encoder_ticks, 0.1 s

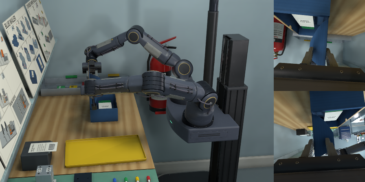R joints 4 51 -30 60 -119 -97 56, 586 -205 945, 1 89 -45, -100 1 0, 34. L joints 20 59 45 71 7 55 -88, 589 -12 945, -1 -89 -45, 100 -1 0, 34. Torso joints 437. Base. Camera 585 1734 1641, -12 -92 -37, -99 13 0
2088,2631,1703,2735,694,942,2690,34,2271,2716,2563,2851,2122,2675,1049,34,437,0,0,2048

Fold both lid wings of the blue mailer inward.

2111,2616,1687,2688,674,897,2713,34,2315,2676,2570,2862,2127,2721,1044,34,437,0,0,2048
